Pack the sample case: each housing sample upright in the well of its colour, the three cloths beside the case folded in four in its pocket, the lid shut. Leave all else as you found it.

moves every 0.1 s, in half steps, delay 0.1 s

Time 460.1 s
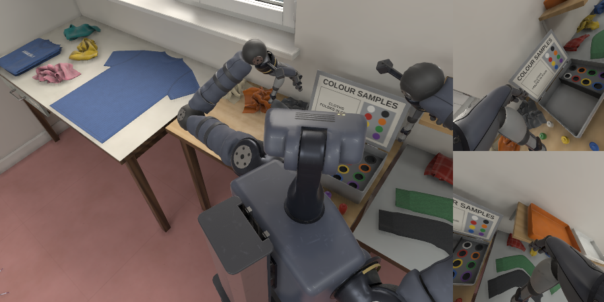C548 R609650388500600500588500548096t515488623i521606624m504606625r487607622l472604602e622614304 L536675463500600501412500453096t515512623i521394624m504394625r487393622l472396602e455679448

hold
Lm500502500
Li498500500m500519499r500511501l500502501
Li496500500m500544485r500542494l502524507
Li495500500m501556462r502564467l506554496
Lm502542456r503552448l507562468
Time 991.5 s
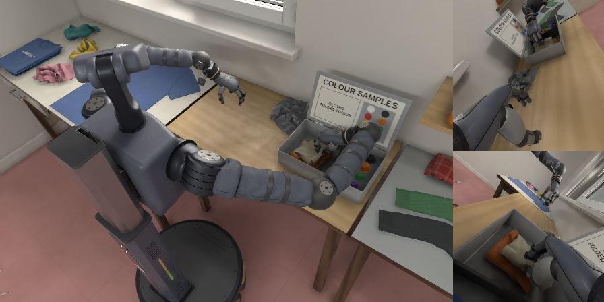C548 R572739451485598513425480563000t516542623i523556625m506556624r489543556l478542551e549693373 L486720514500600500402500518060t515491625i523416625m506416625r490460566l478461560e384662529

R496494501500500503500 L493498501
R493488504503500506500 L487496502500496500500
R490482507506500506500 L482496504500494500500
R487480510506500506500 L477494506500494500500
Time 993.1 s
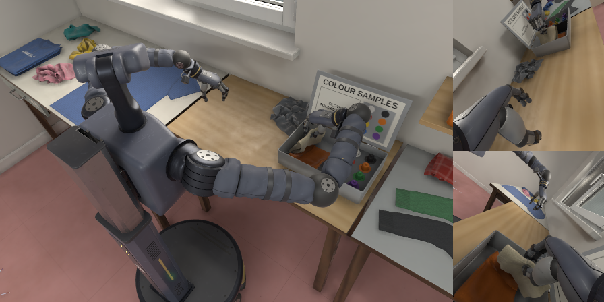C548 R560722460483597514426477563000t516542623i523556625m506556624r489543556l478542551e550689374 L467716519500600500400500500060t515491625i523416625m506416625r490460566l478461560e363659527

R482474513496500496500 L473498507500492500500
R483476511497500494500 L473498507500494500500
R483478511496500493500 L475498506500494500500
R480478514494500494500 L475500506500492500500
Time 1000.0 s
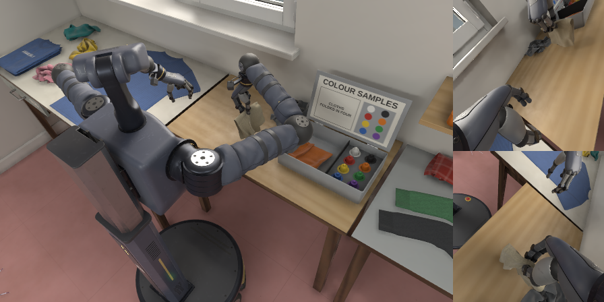C548 R501715489533590472431543558000t516542623i523556625m506555624r489543556l478542551e539677422 L430720529500600500403500475060t515491625i523416625m506416625r490460566l478461560e328664509

R482520507496500493500
R482520507496500493500
R482522507
R482522507497500497500
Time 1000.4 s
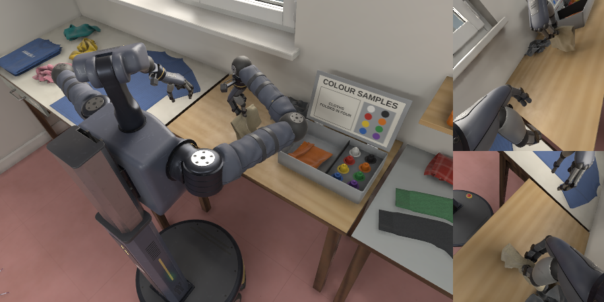C548 R498718490536588469433548557000t516542623i523556625m506555624r489543556l478542551e537678425 L430720529500600500403500475060t515491625i523416625m506416625r490460566l478461560e328664509

R483522509497500497500
R483520509497500497500
R482516510
R482514513
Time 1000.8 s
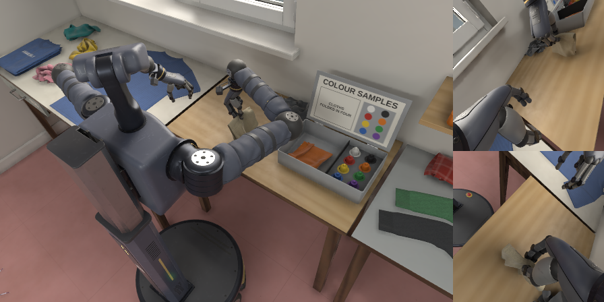C548 R494723492538587467434550556000t516542623i523556625m506555624r489543556l478542551e534680429 L430720529500600500403500475060t515491625i523416625m506416625r490460566l478461560e328664509

R480512514
R480510514
R479510516
R479510516e485496519
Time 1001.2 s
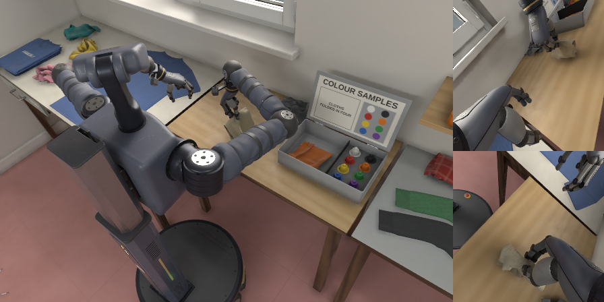C548 R490725495538587467434550556000t516542623i523556625m506555624r489543556l478542551e531681432 L430720529500600500403500475060t515491625i523416625m506416625r490460566l478461560e328664509

R480512514
R483512514501500501500
R483516514503500503500
R485518513503500503500
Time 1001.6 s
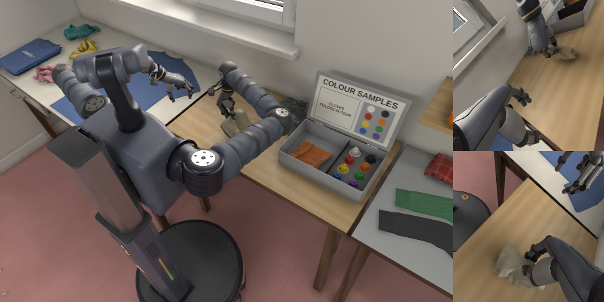C548 R486728498537587468434549556000t516542623i523556625m506555624r489543556l478542551e528681435 L430720529500600500403500475060t515491625i523416625m506416625r490460566l478461560e328665509

R483518511503500503500
R483518511503500503500
R486518511503500503500
R486518511503500503500
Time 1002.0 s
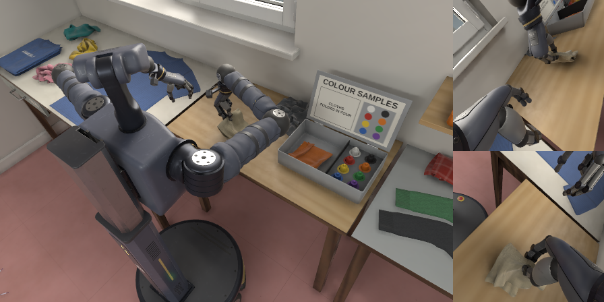C548 R482732501536588469433547557000t516542623i523556625m506555624r489543556l478542551e525684437 L430720529500600500403500475060t515491625i523416625m506416625r490460566l478461560e328665509

R485518513504500504500
R485518513504500504500
R486518511506500506500
R486518511507500507500
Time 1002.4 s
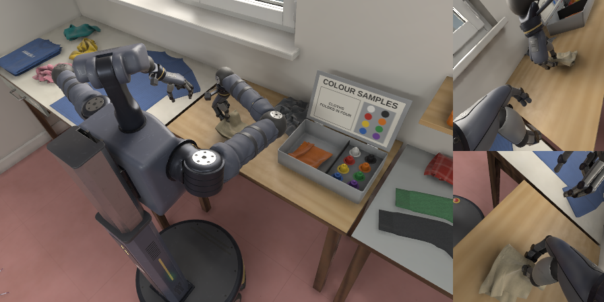C548 R479737504532590472431543559000t516542623i523556625m506555624r489543556l478542551e523687438 L430720529500600500403500475060t515491625i523416625m506416625r490460566l478461560e328665509

R486518511507500507500
R486516511506500506500
R486514511506500506500
R487514510504500507500
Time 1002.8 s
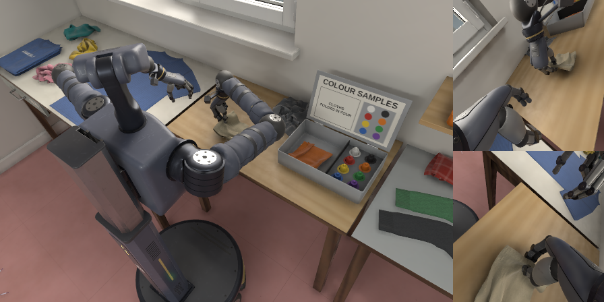C548 R476740506529593476430538560000t516542623i523556625m506555624r489543556l478542551e522689438 L430720529500600500403500475060t515491625i523416625m506416625r490460566l478461560e328665509

R493512507
R497506503501500501500
R499502501
hold
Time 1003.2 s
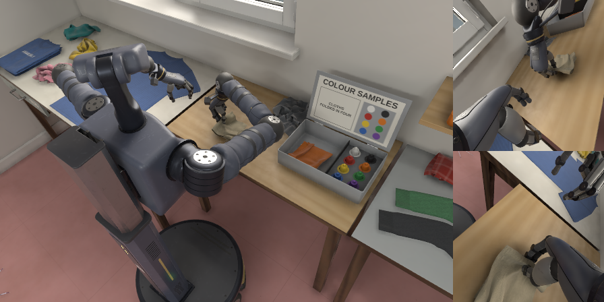C548 R474742508526594477429535561000t516542623i523556625m506555624r489543556l478542551e521691438 L430720529500600500403500475060t515491625i523416625m506416625r490460566l478461560e328665509

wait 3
R499500501503500503500t501514494i499493497m500494497l500500501
R497502503506500506500t500504498i500498499m500499499r500500503
R494504503509500511500t499490501i501508500m500509501r501496506l501499504
R493502504511500514500t499490502i501505501m500506502r501498505l501498505
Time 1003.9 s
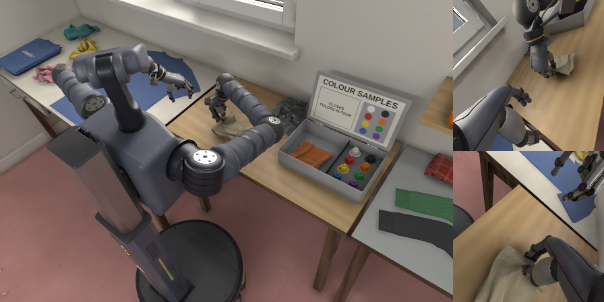C548 R474742508525595479428532562000t516542622i523557625m506556624r489543557l478542552e521692437 L430720529500600500403500475060t515491625i523416625m506416625r490460566l478461560e328665509

R492500506513500515500t499480502i500514501m500515501r500498507
R493500507511500514500t499491502i500505501m500505501
R493498507510500513500t500488500i500510500m500511500l500500502
R494494506510500510500t500498500i500502500m500501500
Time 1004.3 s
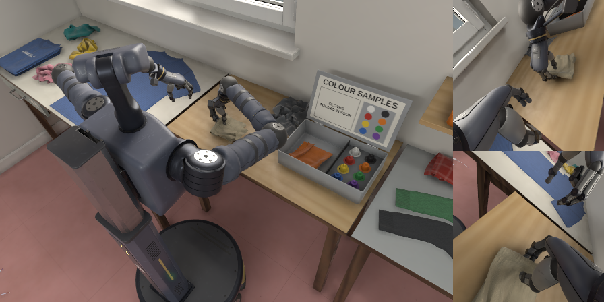C548 R472743510514598487425519564027t515526625i524568626m506568625r490540565l478540556e523696434 L430720529500600500403500475060t515491625i523416625m506416625r490460566l478461560e328665509

R494490503509500508500t500491500i500509500m500509500l500500502
R496484501507500510500t500498500i500502500m500502500
R497474503506500508500t500492500i500507500m500508500
R500468500506500506500t500498500i500502500m500502500l501499501
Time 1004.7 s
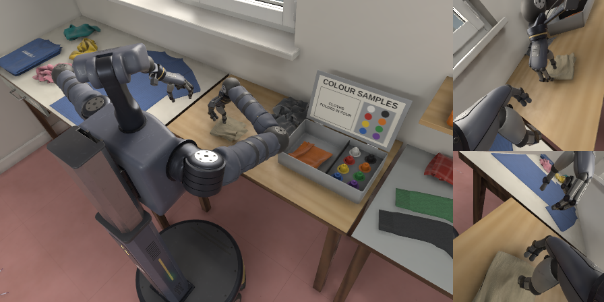C548 R471741511507600494424510565041t515519625i524575626m506575626r490540566l478540558e524698431 L430720529500600500403500475060t515491625i523416625m506416625r490460566l478461560e328665509

R504462496506500506500t500494500i500505500m500505500
R508460494504500504500t500498500m500502500e517482491
R508468494t500497500i500503500m500503500
R507478496500500503500t500498500i500503500m500502500
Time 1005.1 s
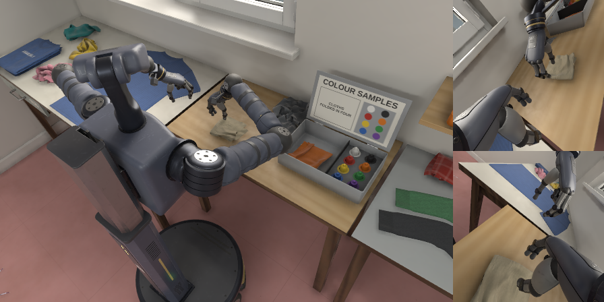C548 R471733511503600498424504565050t515515625i524579626m506579626r490540566l479539559e527696430 L430720529500600500403500475060t515491625i523416625m506416625r490460566l478461560e328665509

R513476493500500503500i500502500 L499500499
R521468490503500503500t500498500i500502500m500502500
R530464484503500503500
R534468480503500503500t500498500i500501500m500502500
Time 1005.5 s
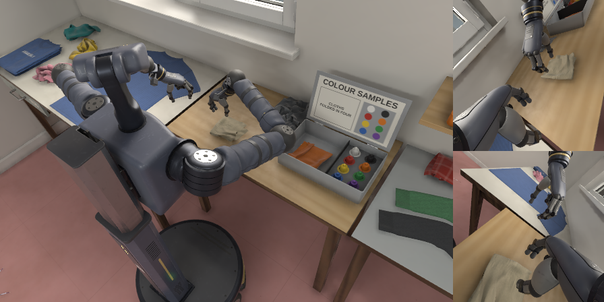C548 R474727509502600499424502565054t515513625i524581626m506581626r490540566l479539559e530693428 L430720529500600500403500475060t515491625i523416625m506416625r490460566l478461560e328665509

R538472478i500501500
R542478477t500498500i500501500
R548480474i500501500
R549484473i500501500m500501500
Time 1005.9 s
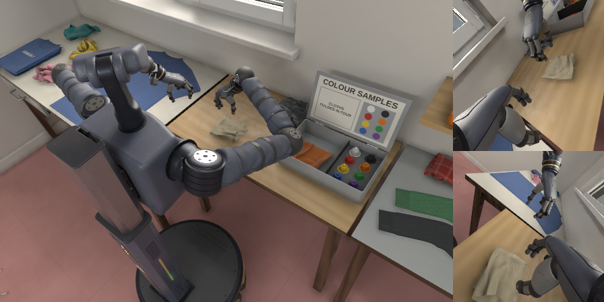C548 R482721505500600500424500565057t515511625i524583626m506583626r490540566l479539559e535692422 L430720529500600500403500475060t515491625i523416625m506416625r490460566l478461560e328665509

R552486473
R552488473i500501500
R551490471
R549492473
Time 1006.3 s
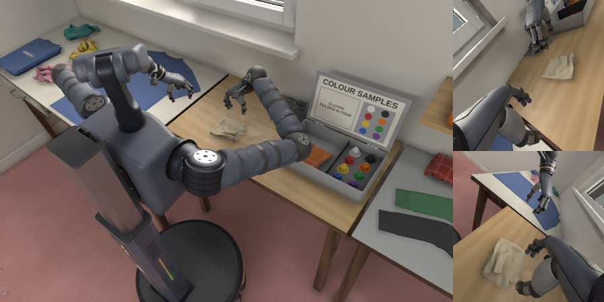C548 R494718499500600500424500565059t515510625i524584626m506584625r490540566l479539559e541690413 L430720529500600500403500475060t515491625i523416625m506416625r490460566l478461560e328665509

R549494473
R551496471e519490463
R549496470
R548496471
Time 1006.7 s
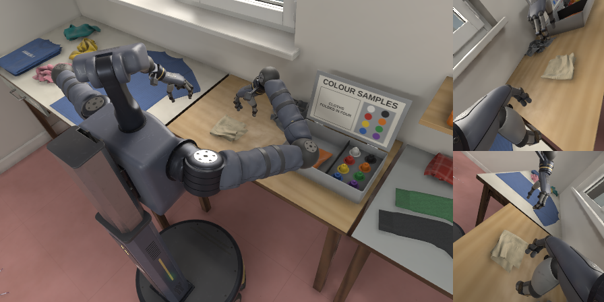C548 R505717493500600500424500565059t515510625i524584626m506584625r490540566l479539559e545689405 L430720529500600500403500475060t515491625i523416625m506416625r490460566l478461560e328665509

R544498473
R538498478
R528498486
R517500491
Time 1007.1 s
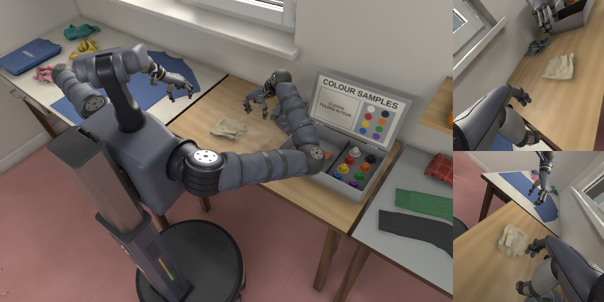C548 R513716488500600500424500565059t515510625i524584626m506584625r490540566l479539559e547689400 L430720529500600500403500475060t515491625i523416625m506416625r490460566l478461560e328665509

R507500496
R501500499
hold
hold
R503498497 L506500497
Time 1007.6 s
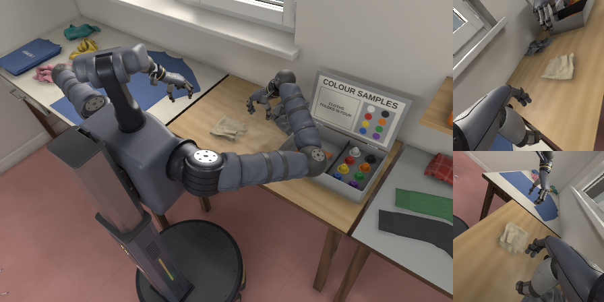C548 R515716486500600500424500565059t515510625i524584626m506584625r490540566l479539559e547689398 L430720529500600500403500475060t515491625i523416625m506416625r490460566l478461560e328665509

R510496493 L511500494500498500500
R521494487 L521500490500494500500t500495500i500502500m500502500r500500499l501500499
R530492481 L530500484501492501500t500498500i500501500r499500500l501500500
R537490477 L538500481500492500500t500494500i500503500m500503500r500500499l500500499e533490524
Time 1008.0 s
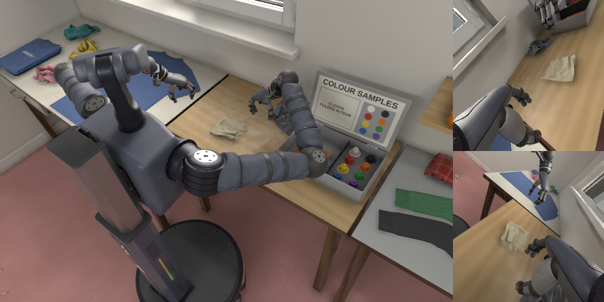C548 R519715484500600500424500565059t515510625i524584626m506584625r490540566l479539559e548688396 L434720527500600500404500471056t515488625i523417625m506417625r490460566l479461559e331664512

R539488474 L542498480500490500500t500501500i501500500m499500500r500500501l500500501e536488527
R539490474 L544498478500488500500t500501500i500501500m500501500e540490528
R538490476 L544500476500488500500t500500499
R538490476 L544500478500490500500t500500499i500501500
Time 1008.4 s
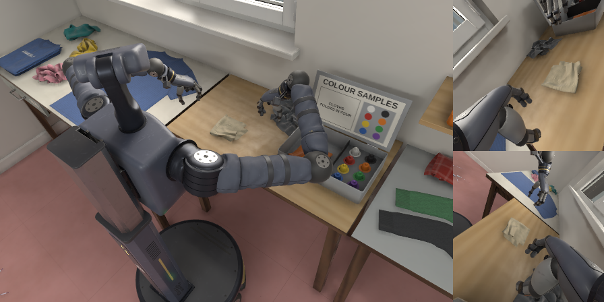C548 R527713479500600500424500565059t515510625i524584626m506584625r490540566l479539559e550687390 L443720523500600500407500464055t515488625i524418625m506418625r490460566l479461560e340662517

R538492476 L542500477500490500500l500500499
R535494476 L542500477500490500500t500500501i500501500m500501500
R534496477 L544500476500490500500t500499501m499500500
R532496479e504488479 L542500477500488500500t500494500i500502500m500502500r500500499
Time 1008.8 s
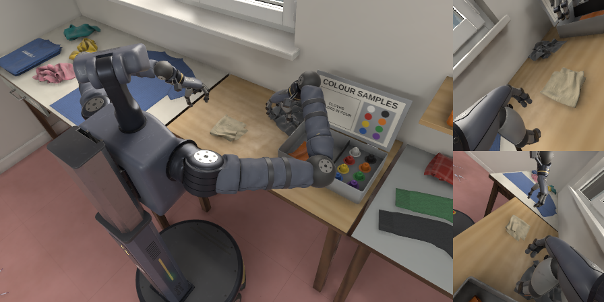C548 R534711474500600500424500565059t515510625i524584626m506584625r490540566l479539559e551686387 L451720518500600500409500458054t515488624i524419626m506419625r490460567l479461559e348662522

R531498477 L542500477500488500500t500498500i500502500
R530498479 L542500477500488500500t500494499i500504499m500504499
R528500480 L542500477500490500500t500501500i500501500m500502500
R528502480 L542502477501490499500
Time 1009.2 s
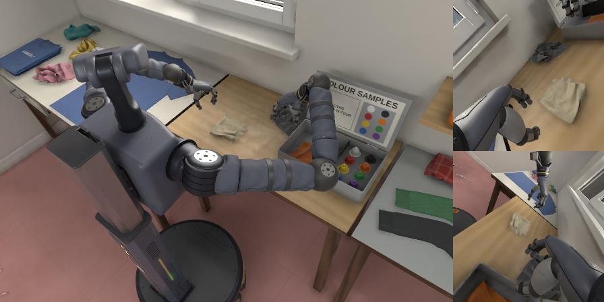C548 R541711469500600500424500565059t515510625i524584626m506584625r490540566l479539559e551684382 L461720513500600500414500449046t515483624i524422625m506422625r490460566l479461559e363661527

R530504479 L542504474500488500500t500502500i500500501e564496512
R530504479 L545506474500488500500i500501500e565496511
R527504479 L545508474500488500500t500499500e569502506
R525506480 L545512474499488499500m500501500e567506504
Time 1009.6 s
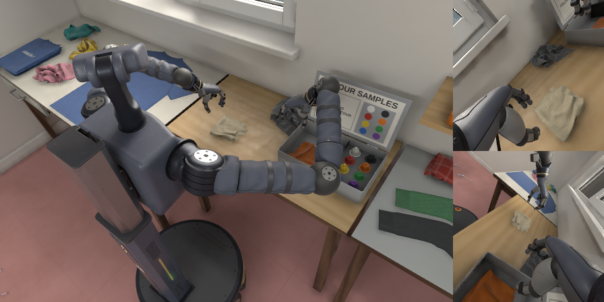C548 R547712465500600500424500565059t515510625i524584626m506584625r490540566l479539559e551684379 L469721508500600500418500443047t515484624i524422626m506422625r490460566l479461559e374661529

R525506480 L545512474499490499500i500501500m500501500
R525508480 L542514474500490500500t500495500i500503500m500502500
R524508481 L542516474500488500500t499500500i500501500m501500500
R521508484 L541518476500488500500t500495500i500502500m500502500
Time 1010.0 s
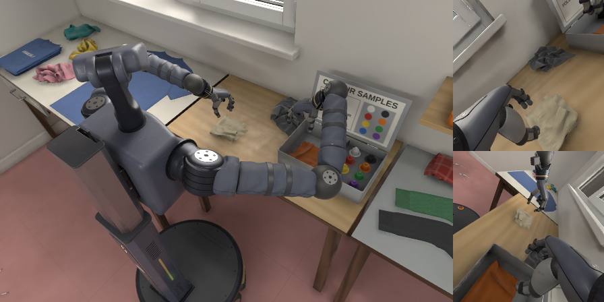C548 R552713461500600500424500565059t515510625i524584626m506584625r490540566l479539559e551683375 L479724503500600499423500436043t515482624i524424625m506423625r490460566l479461559e388663529

R518510484 L537520477500488500500t500501500m500500501
R517510486 L532520479500488497500i500501500m500501500
R515508487 L531520480500490497500t500501500m500501500
R513508490 L528522483500490500500e545508488
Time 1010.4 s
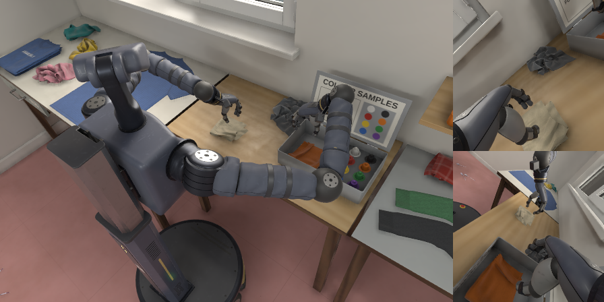C548 R556715458500600500424500565059t515510625i524584626m506584625r490540566l479539559e551684373 L486728498501600499429500430042t515482624i524425625m506424625r490460566l479461559e400666527

R511508491 L524526484500492500500t500499500i500501500e541512487
R510508493 L521532487500494500500i500501500e535518487
R506506494 L518536487501494499500i501500500
R503506497 L510526493i500499500
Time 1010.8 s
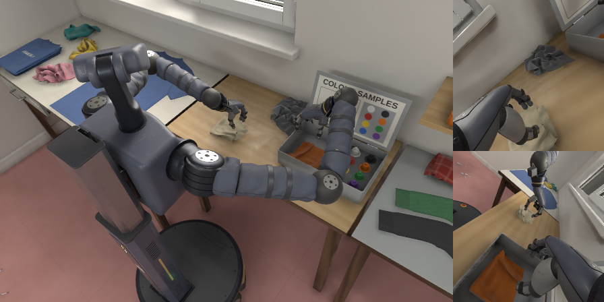C548 R558717456500600500424500565059t515510625i524584626m506584625r490540566l479539559e551684372 L492735495501600499433500425041t515481624i524426625m506425625r490460566l479461559e411671524

R501500499
L500500500
hold
R500500500 L499502499t500499500i500501500m500501500
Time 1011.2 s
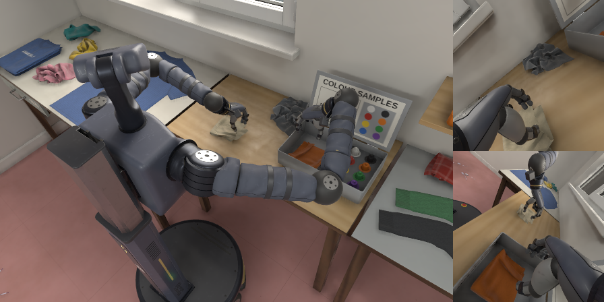C548 R559717456500600500424500565059t515510625i524584626m506584625r490540566l479539559e551684372 L493737494502600500434501425041t515481624i524425625m506425625r490460566l479461559e411672524

R501504499 L504516496500498500500t500499500
R503506497 L508528494t499500500
R503506497 L508526494500498500500t500501500
L504518496
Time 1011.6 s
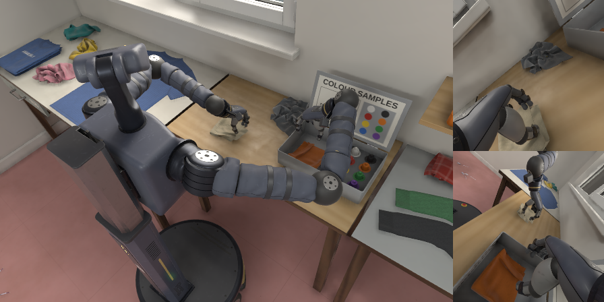C548 R559718455500600500424500565059t515510625i524584626m506584625r490540566l479539559e551685371 L494740493502600500434501425040t515480624i524426625m506426625r490460566l479461559e413674523

L501516499500498500500
L500518500
L500520500
L500518500t500499500
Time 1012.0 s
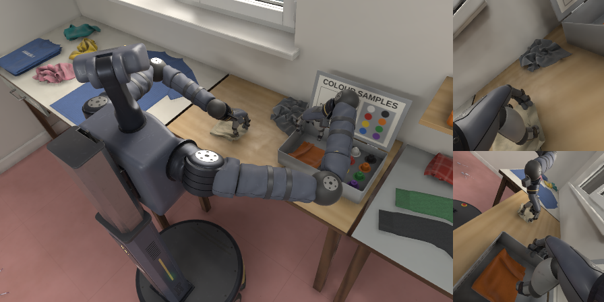C548 R559718455500600500424500565059t515510625i524584626m506584625r490540566l479539559e551685371 L494744493502600499435501424041t515481624i524426625m506426625r490460566l479461559e414677522

L500514500
L500510500
hold
L499504499
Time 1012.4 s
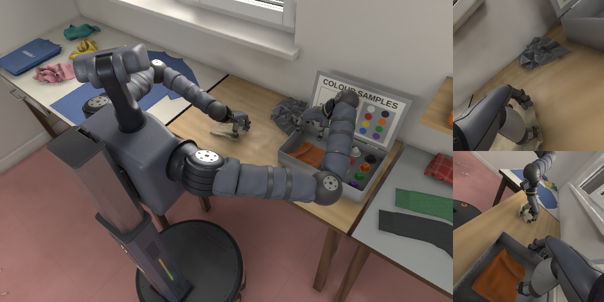C548 R559718455500600500424500565059t515510625i524584626m506584625r490540566l479539559e551685371 L494747493502600500435501424040t515481624i524426625m506426625r490460566l479461559e414678522

hold
Lt501493499i500503499m500503499
Lt501487498i499506499m500506499r500500497l501500497
Lt501484497i499508499m500507498
Lt501485497i499508499m500507499r500500497
Lt501492498m500505499r500500497l501500498
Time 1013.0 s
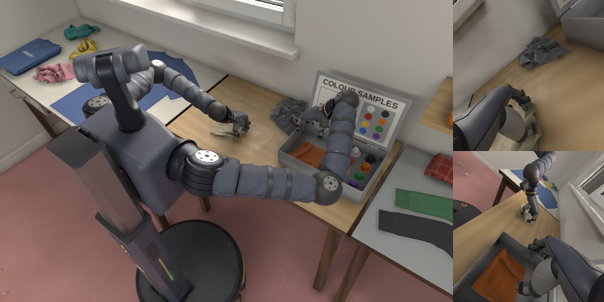C548 R559718455500600500424500565059t515510625i524584626m506584625r490540566l479539559e551685371 L494747493502600500435501424021t516468622i523432624m506432624r490460563l479461557e414679522

Lt500498500i500503500m500503500l500500498
Lt499504501i501500500m500500501r500500499l500500499
Lt499508502i501497501m500497501r500500502l500500502
Lt499511503i501496502m500496502r500499504l500500503
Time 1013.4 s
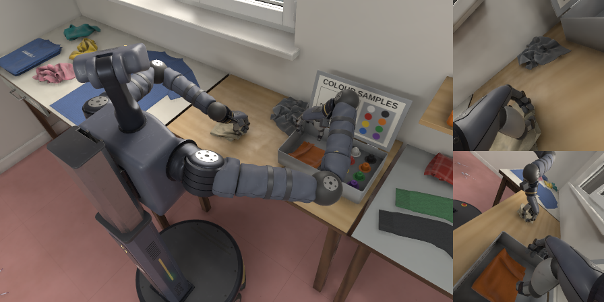C548 R559718455500600500424500565059t515510625i524584626m506584625r490540566l479539559e551685371 L494747493502600500435501424013t516464622i523436624m506436623r490460561l479461555e414679522

Lt499507503i501497502m500498502l500500504
Lt500505502r500500502l500500502
Lt500500501i500500501m500501501r500500502l500500502
Lt500494499i500504499m500502499r500500501
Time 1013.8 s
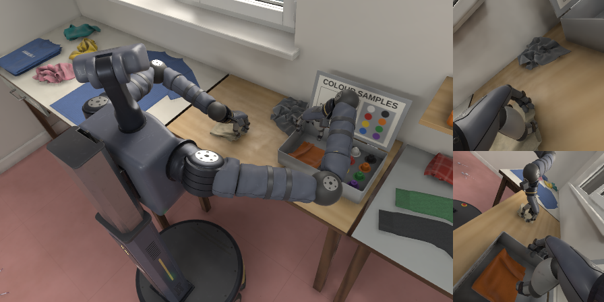C548 R559718455500600500424500565059t515510625i524584626m506584625r490540566l479539559e551685371 L494747493502600500435501424024t515472624i524433626m506434625r490460565l479461559e414679522

Lt501489497i499506498m500504498r499500498l500500498
L499506501t501486496i499507498m500506498l501500497
Lt501489497i499506499r500500497
Lt501487495i499506498m499506498r500500497l501499497
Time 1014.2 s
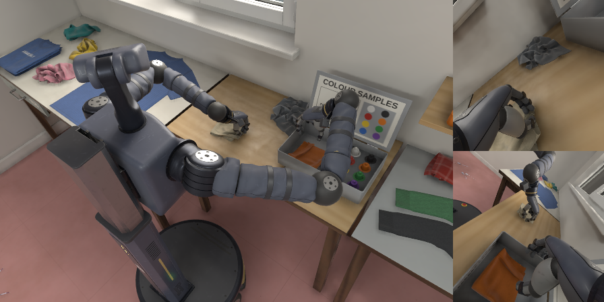C548 R559718455500600500424500565059t515510625i524584626m506584625r490540566l479539559e551685371 L494747493502600500435501424007t516461622i523440624m506438624r490460564l479461557e414679522

L499500499i499506498m499505498
Lt501494498i500504499m500504499r500500497l500500498
Lt500498500i500502500m500502500r500500497l500500498
Lt500500501m500501501l500500498
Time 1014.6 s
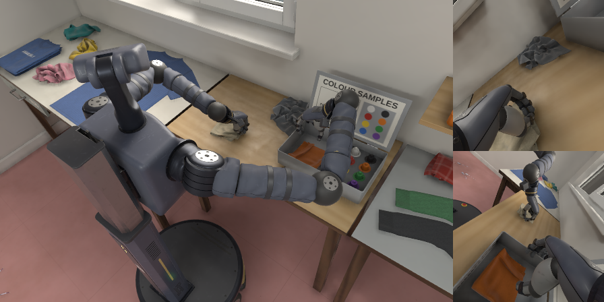C548 R559718455500600500424500565059t515510625i524584626m506584625r490540566l479539559e551685371 L494747493502600499435501424000t516456620i523442624m506441623r490460560l479460554e414679522

Lt500502501i500501500r500499497l500499498
Lt500504502i500500501m500499501
Lt500504502r500498499
Lt500504502i500499501r500499501l500500501
Lr500500503l500500502
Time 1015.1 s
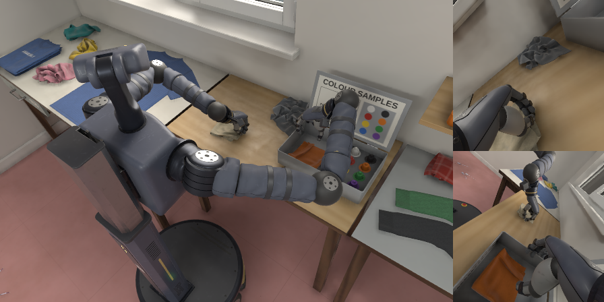C548 R559718455500600500424500565059t515510625i524584626m506584625r490540566l479539559e551685371 L494747493502600500435501424003t516460623i523443625m506441624r490458557l478459552e414679522

Lt500502501r500501503l501501503
Lt499500500i501500500m501500500r500501503l501501503
Lt501492497i500504498m500504498
Lt502482493i499509497m500509497r500499500l500500499
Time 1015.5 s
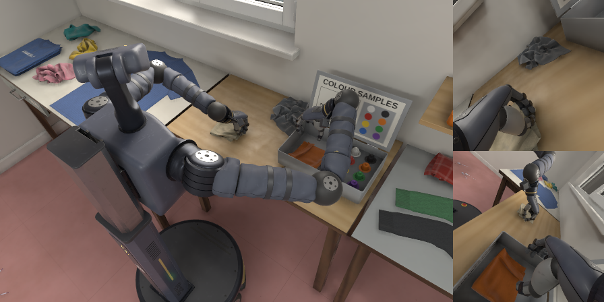C548 R559718455500600500424500565059t515510625i524584626m506584625r490540566l479539559e551685371 L494747493502600499435501424004t515460623i523443625m506441624r490459561l479460555e414679522

L500500500t503478490i498511496m499511496r500499498
Lm499509496r500500497l500499498
L501498501t502484492i498510496m499508496r499500497l500499498
L500496500l500499498
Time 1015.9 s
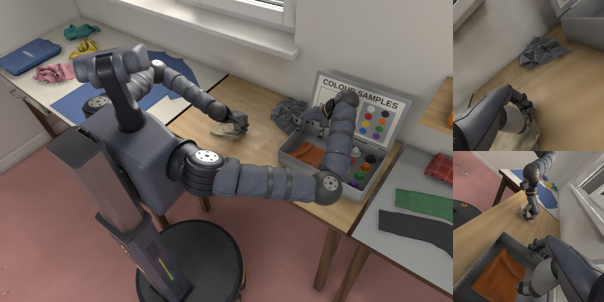C548 R559718455500600500424500565059t515510625i524584626m506584625r490540566l479539559e551685371 L494747493502600499435501424000t516451620i523445624m505449621r490459559l479460554e414679522

L499492501r500499498l500499498
L499488501t503485493r500499498l500499498
L499486501i497511496e501484501
L499484501m500504499r500499499
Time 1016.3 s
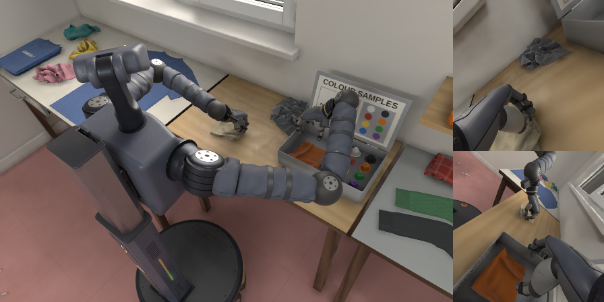C548 R559718455500600500424500565059t515510625i524584626m506584625r490540566l479539559e551685371 L494745493502600499435501424000t516450620i524445624m505451621r490458557l478458551e414678522

L497482503
L496484504t503485492i498513495
L496484504m500504498
L497486503
